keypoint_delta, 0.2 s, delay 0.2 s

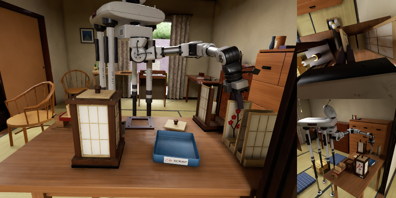R 406 208 658, 34 94 -4, 1 -4 -100, 6. Base. Camera 386, 1 27 96, 100 -3 0

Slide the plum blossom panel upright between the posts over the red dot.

R500488500500500496500500505 B500500500
